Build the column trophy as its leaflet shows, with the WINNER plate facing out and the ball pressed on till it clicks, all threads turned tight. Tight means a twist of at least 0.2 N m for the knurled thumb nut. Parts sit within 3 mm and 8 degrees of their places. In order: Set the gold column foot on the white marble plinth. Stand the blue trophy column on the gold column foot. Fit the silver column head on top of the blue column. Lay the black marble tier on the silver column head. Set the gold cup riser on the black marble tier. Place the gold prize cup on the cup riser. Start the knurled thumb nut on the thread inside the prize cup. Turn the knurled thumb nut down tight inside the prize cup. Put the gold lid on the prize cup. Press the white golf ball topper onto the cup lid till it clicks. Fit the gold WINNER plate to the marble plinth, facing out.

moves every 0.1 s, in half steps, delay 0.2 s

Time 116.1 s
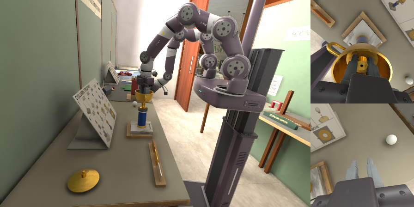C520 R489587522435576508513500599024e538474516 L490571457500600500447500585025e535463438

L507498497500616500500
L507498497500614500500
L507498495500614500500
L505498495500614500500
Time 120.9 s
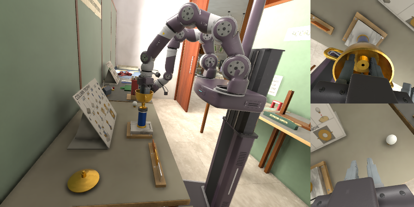C520 R489587522435576508513500599024e538475516 L491571457500600500432500573036e535463438

L502498498502388500500
L502498498500390500500
L502498498500390500500
L502498498500390500500
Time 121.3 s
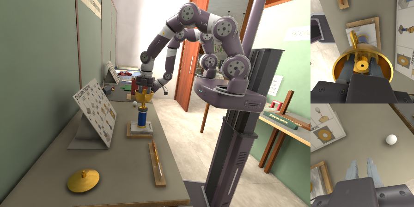C520 R489587522435576508513500599024e537475516 L491571456500600500400500502036e534463438

L502498498500398500500
L502498500500434500500
L502500500500474500500
hold
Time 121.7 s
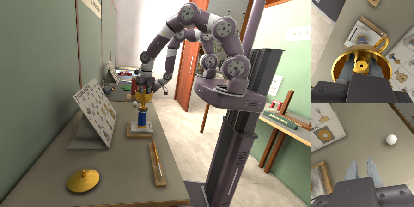C520 R489587522435576508513500599024e537475516 L491571457500600500421500439036e534463438

L502498498500500500464
hold
hold
hold
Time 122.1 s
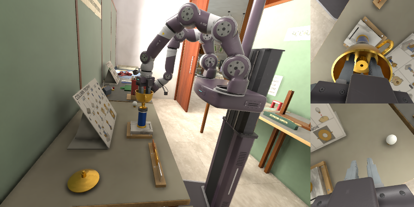C520 R489587522435576508513500599024e538475516 L491571457500600500422500437025e534463438

L502498498500508502500
L502498498500544502500
L502498498500584500500
L502498498500604500500
